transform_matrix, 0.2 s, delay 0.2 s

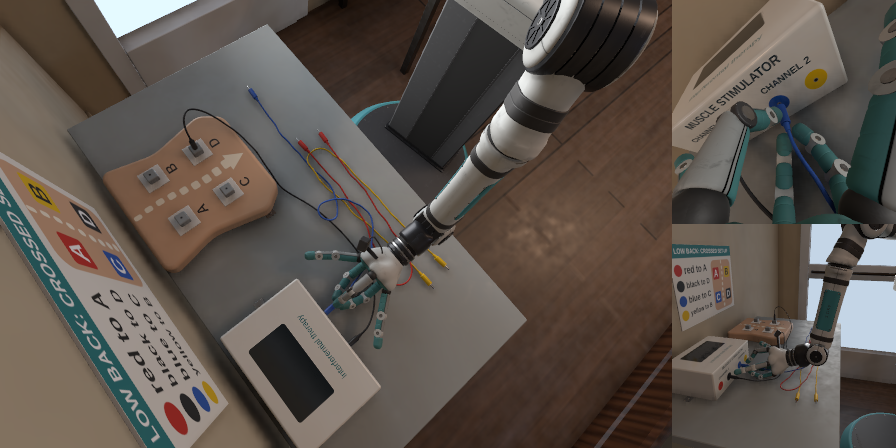R 723 141 42, 93 -18 -33, -32 6 -94, 19, tips 0 -17 147, 112 -36 129, 10 14 147, -11 15 147, -110 -36 132. Base. Camera 828 104 804, -29 -10 -95, -64 76 11
matrix: -0.187 -0.322 0.928 0.723 -0.982 0.058 -0.177 0.141 0.003 -0.945 -0.327 0.042; gripper: 0.019; thumb: 0.000 -0.017 0.147; index: 0.112 -0.036 0.129; middle: 0.010 0.014 0.147; ring: -0.011 0.015 0.147; little: -0.110 -0.036 0.132
base: 0.000 0.000 0.000

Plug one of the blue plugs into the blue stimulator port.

matrix: -0.189 -0.319 0.929 0.723 -0.982 0.058 -0.180 0.141 0.003 -0.946 -0.325 0.040; gripper: 0.005; thumb: 0.000 -0.008 0.144; index: 0.109 -0.035 0.132; middle: 0.006 0.007 0.144; ring: -0.006 0.007 0.144; little: -0.110 -0.036 0.130
